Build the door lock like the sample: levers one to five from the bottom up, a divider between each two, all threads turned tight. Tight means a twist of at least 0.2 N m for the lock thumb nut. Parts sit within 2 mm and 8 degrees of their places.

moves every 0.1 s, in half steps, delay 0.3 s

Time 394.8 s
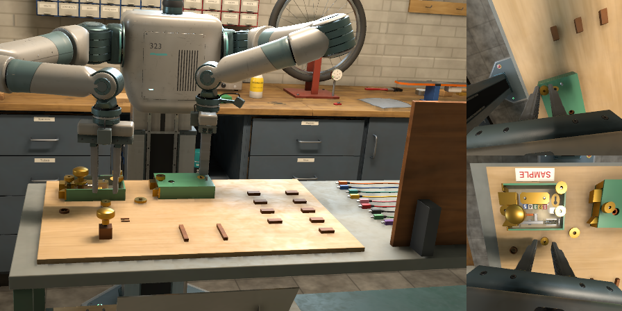C516 R426632616500600500600500509037e343563632 L484631666500600500508500400022e563531665

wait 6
L503500503498476499510
L503500503498450499509
L503500503500414500500e500508500
L500500503500386500500
L500498503500366500500e503506500
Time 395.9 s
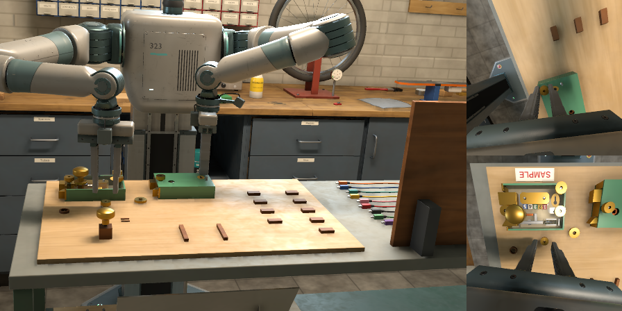C516 R426632616500600500600500509037e343563632 L485631666500600500514500401032e563531664

L499498504500356500500
L500498503500354500500e503506500
L500500503499354502500
L500500503499354502500e504504501
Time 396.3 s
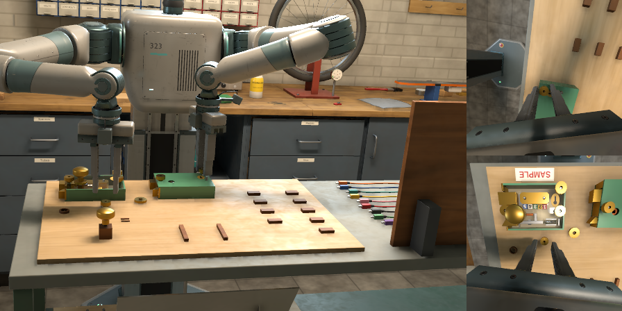C516 R427632616500600500600500509037e343563632 L485631666500600500568500427031e563532664

L500500503499354502500
L499498502502354501500
L499498502502352501500e500508500
L499498502500352500500
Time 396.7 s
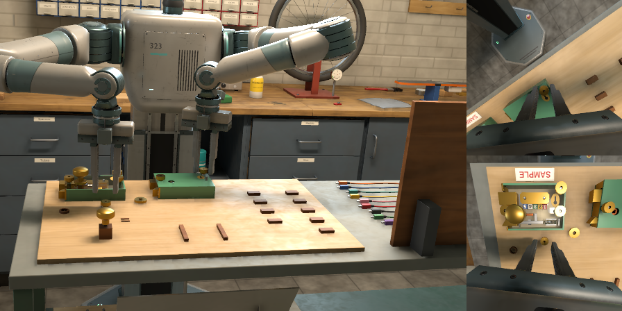C516 R427632616500600500600500509037e343563632 L484632666500600500600500499031e563533664

L500498503500352500500
L500498503499354502500e504508501
L502498501499354502500
L502500501499354502500e504506501
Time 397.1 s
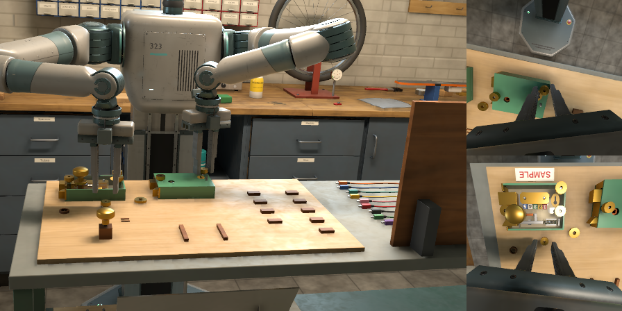C516 R427632616500600500600500509037e343563632 L484631666500600500570500572031e563534664

L502500501500354500500
L502500501500354500500e507506501
L502498501500354500500
L502498501499352502500e506506502
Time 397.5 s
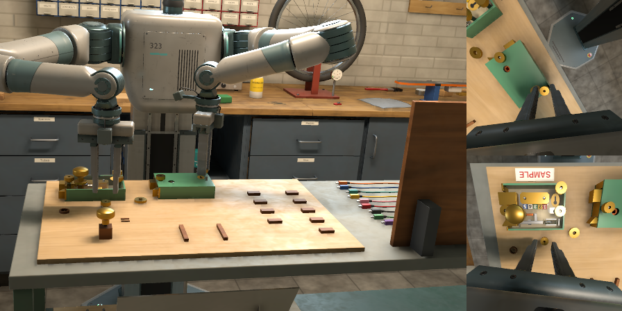C516 R427632616500600500600500509037e343563632 L484631666500600500496500600031e564535664

L502498501499352502500
L502498501499352502500e506506502
L502498504500354500500
L502498504500354500500e507508501
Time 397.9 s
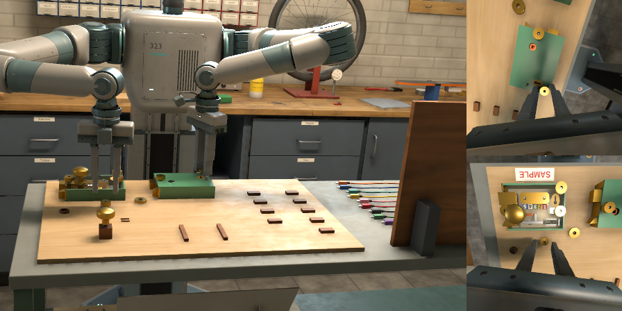C516 R426632616500600500600500509037e343563632 L484631666500600500425500566031e564536664

L502498504500354500500
L502500501500354500500e503508500
L500500503500358500500
L500500503500376500500
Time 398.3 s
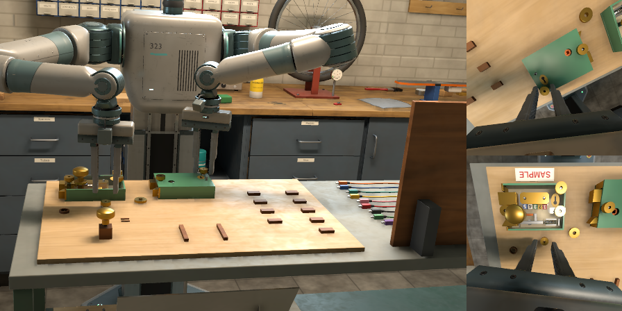C516 R427632616500600500600500509037e343563632 L484631666500600500400500491031e565537664

L500500503500404500482e507506501
L502498501499460502500
L502498501500516500500
L500498503500572500500e504494501
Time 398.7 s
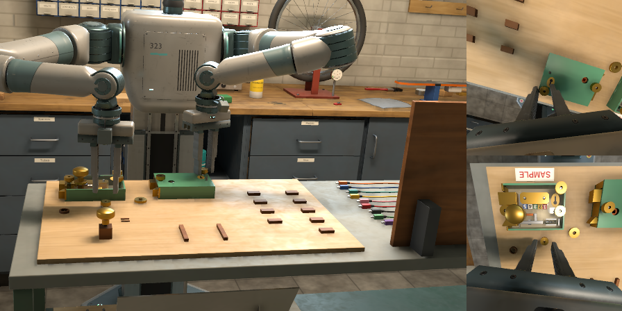C516 R427632616500600500600500509037e343563632 L484631666500600500433500426031e565539664

L500498503500610500500
L500500503500632500500e497492500
L500500503500642500500
L500500503500646500500
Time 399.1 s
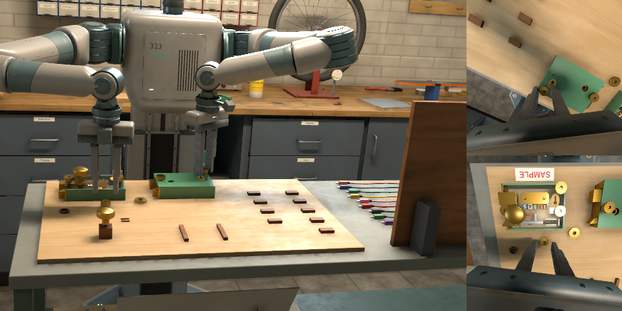C516 R427632616500600500600500509037e343563632 L485631666500600500427500432022e565538664

L500500503500648500500e497492500
L500500503500648500500
L502500504500646500500
L502500504500646500500e497496500
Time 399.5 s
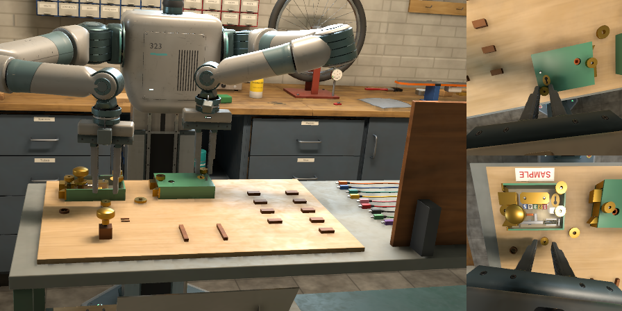C516 R426632616500600500600500509037e343563632 L484631666500600500401500512022e565537664

L502500504500646500500
L502500504500648500500
L502500504498648499500e500492500
L503500503498648499500
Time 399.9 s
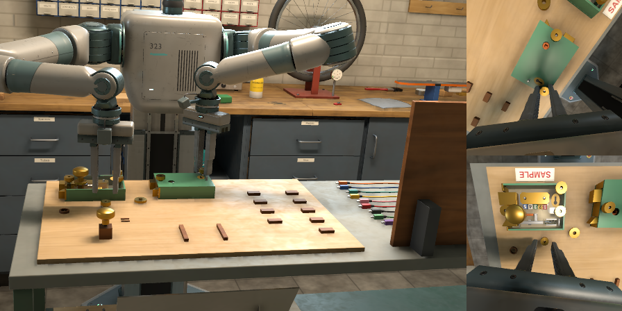C516 R426632616500600500600500509037e343563632 L484631666500600500433500574022e564536664

L503500503498646499500
L503500503500646500500e502494501
L503500503500646500500
L503500503500646500500
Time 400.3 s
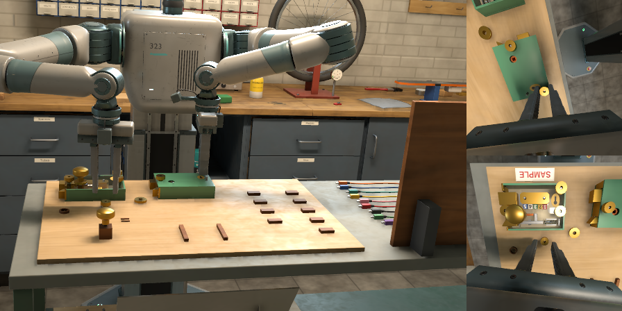C516 R426632616500600500600500509037e343563632 L484632666500600500508500600022e564535664

L504500501498648499500e497492500
L504500501498648499500
L504500501498648499500
L504500501500646500500e499494502
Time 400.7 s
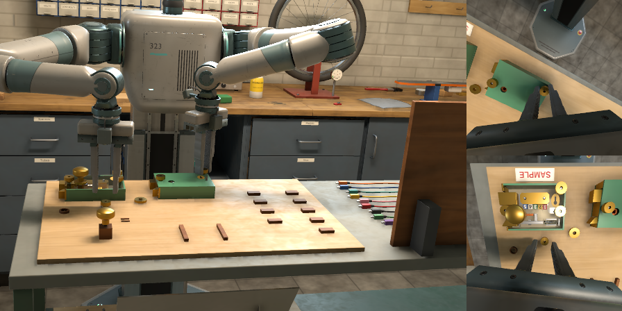C516 R426632616500600500600500509037e343563632 L484632666500600500577500564022e563534664

L503500500500646500500
L503500500498646499500e500492500
L503500500497646500500
L503500500500648500500e497496500
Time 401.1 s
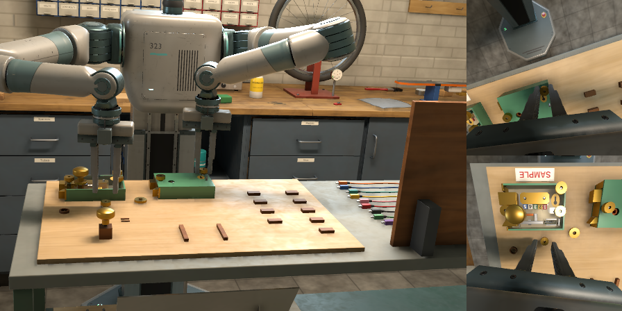C516 R426632616500600500600500509037e343563632 L484632666500600500598500478022e563533664

L503500500500644500500
L502500501498624499500e496494499
L502500501500598500500
L502500501500562500500
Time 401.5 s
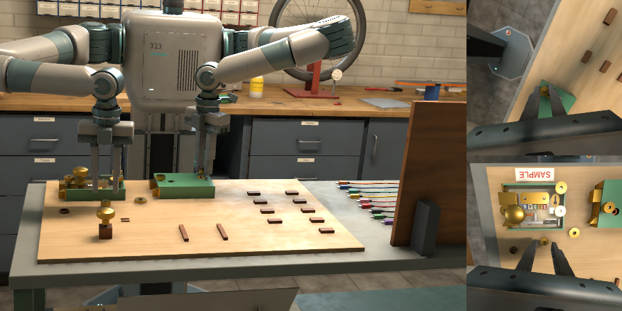C516 R427632616500600500600500509037e343563632 L485632666500600500560500420022e563532664

hold
hold
L502500501499504502500
hold
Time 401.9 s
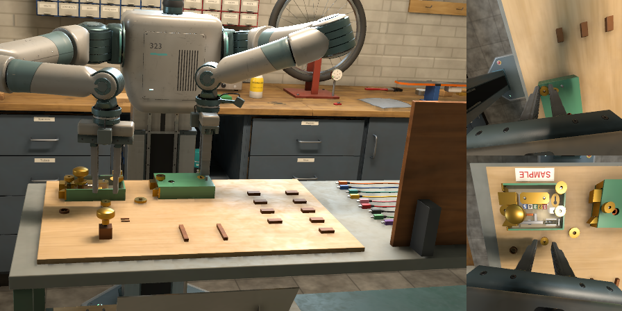C516 R426632616500600500600500509037e343563632 L485632666500600500512500401022e563531664

hold
hold
L500500503500478500510
L500500503500452500509e496500499
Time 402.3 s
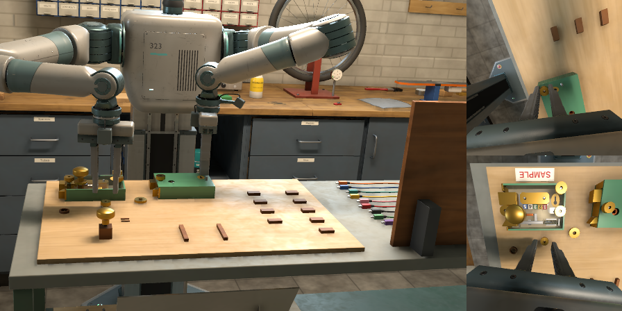C516 R426632616500600500600500509037e343563632 L485632666500600500509500400022e563531665

L500500503500414500500
L500498503500386500500
L500498503500366500500e500506500
L500498503500358500500
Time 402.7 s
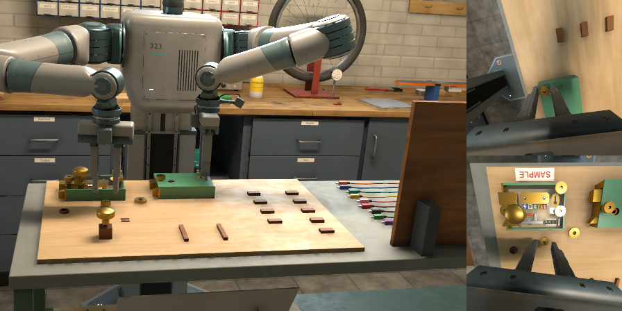C516 R427632616500600500600500509037e343563632 L485632666500600500537500407031e563531664

L500498503500354500500
L500498503500354500500e503508500
L500498503500352500500
L500498503500352500500
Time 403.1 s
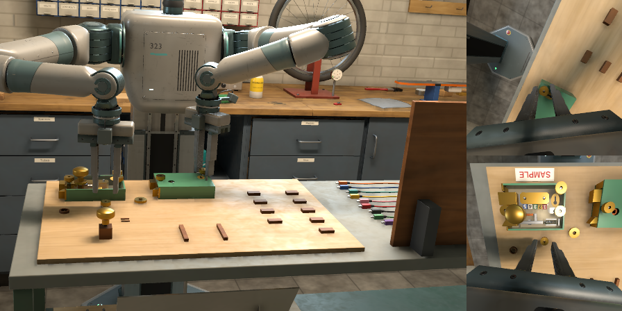C516 R427632616500600500600500509037e343563632 L485632666500600500587500450031e563532664

L499500502499352502500e500508500
L499500502499354502500
L499500502499354502500
L500498503500354500500e503508500
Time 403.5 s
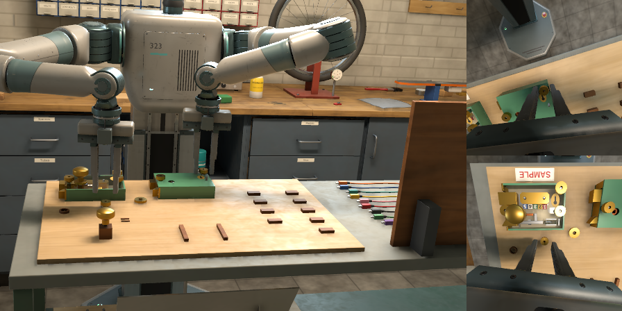C516 R426632616500600500600500509037e343563632 L484632666500600500596500529031e563534664

L502498501500354500500
L502498501500354500500e503506500
L502498501500354500500
L502498501499352502500e502508501
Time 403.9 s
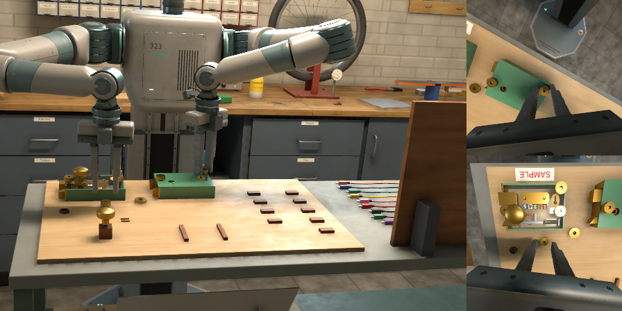C516 R427632616500600500600500509037e343563632 L484632666500600500545500589031e563534664

L502500501499352502500
L500500503499352502500e504508501
L500500503500354500500
L502498501500354500500e507506501
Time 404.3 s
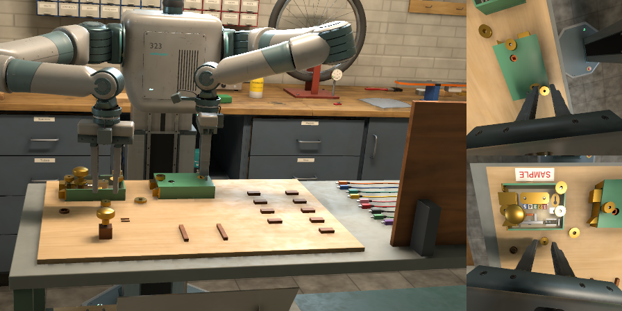C516 R427632616500600500600500509037e343563632 L484632666500600500466500594031e564536664

L502498501500354500500
L503498503499354502500e507506503
L502498504499354502500
L502498504499354502500e506508502
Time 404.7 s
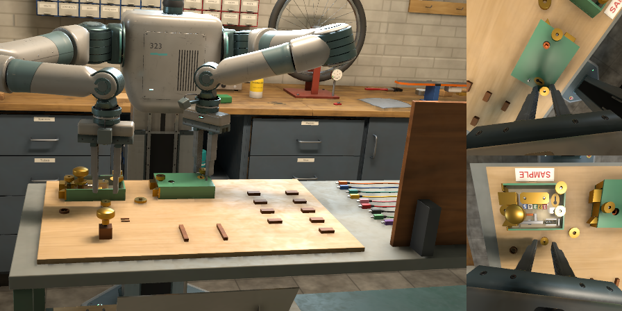C516 R426632616500600500600500509037e343563632 L484632666500600500409500541031e564537664

L500498503500352500500
L502500501500356500500e503508500
L502500501502376501500
L500500503500406500482
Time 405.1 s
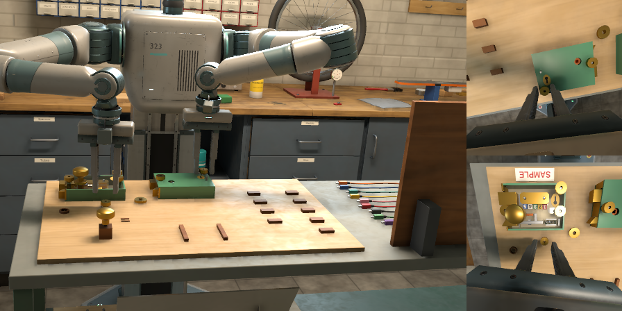C516 R427632616500600500600500509037e343563632 L485632666500600500412500453031e565538664

L502498504500460500500
L500498503500516500500
L500498503500572500500e497494500
L500498503500610500500
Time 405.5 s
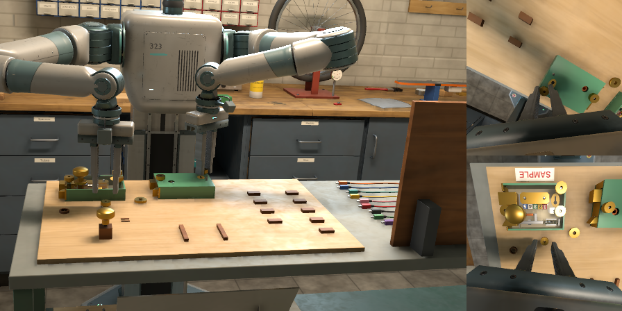C516 R427632616500600500600500509037e343563632 L485632666500600500443500418022e565539664

L500498503500634500500e497490500
L500498503500642500500
L500498503500646500500e497492500
L500498503498646499500
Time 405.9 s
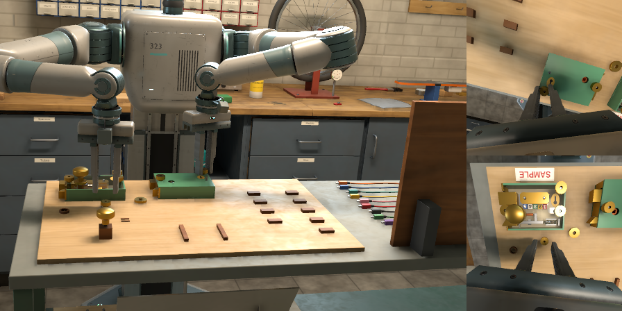C516 R426632616500600500600500509037e343563632 L485632666500600500411500454022e565538664

L502498504498646499500e500492500
L502498504498646499500
L502498504500648500500e494492501
L502498504500648500500
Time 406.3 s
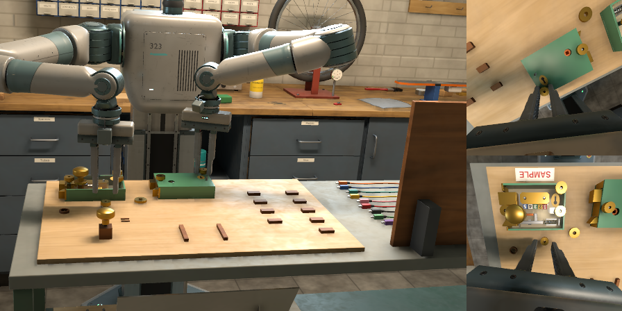C516 R426632616500600500600500509037e343563632 L484632666500600500405500532022e564537664

L503498505498648499500e494490501
L503498505498646499500
L505498504498646499500
L505498504498646499500e499492502
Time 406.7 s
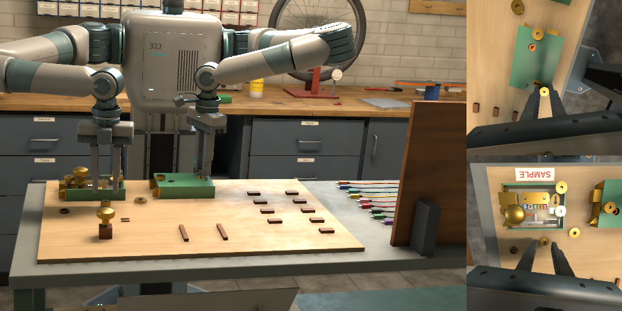C516 R426632616500600500600500509037e343563632 L484632666500600500458500591022e564536664

L505500504498646499500
L505500504498648499500
L506500502498648499500e494492501
L504500501498648499500
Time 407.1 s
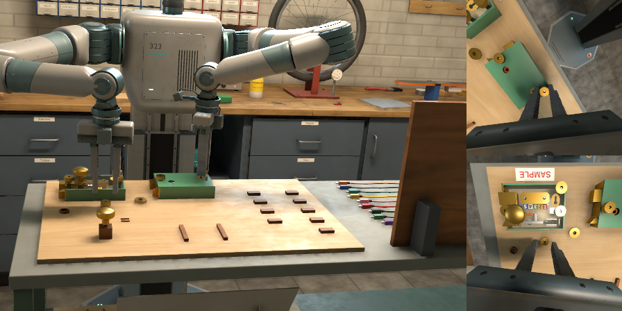C516 R426632616500600500600500509037e343563632 L484632666499600500537500593022e564535664

L504500501498646499500
L504500501498646499500e497492500
L504500501498646499500
L503500500498646499500
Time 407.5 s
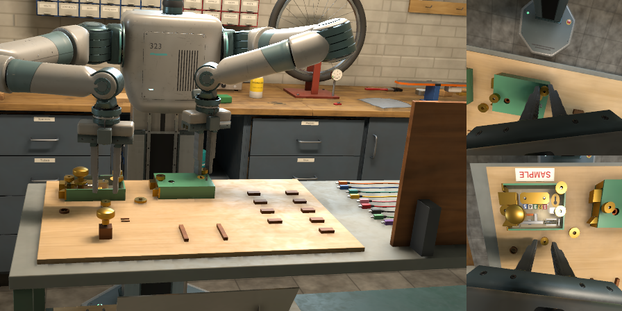C516 R426632616500600500600500509037e343563632 L484632666500600500596500528022e563534664

L503500500498646499500e500494500
L503500500498648499500
L503500500498648499500e497490500
L503500500497644500500
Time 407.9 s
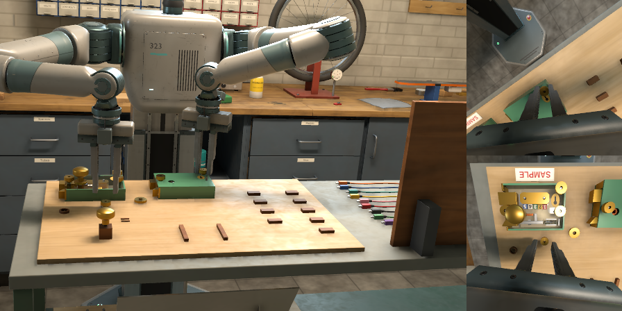C516 R427632616500600500600500509037e343563632 L485632666500600500587500450022e563533664

L503500500497624500500
L500500500497598500500
L502500501498562499500e498496499
hold
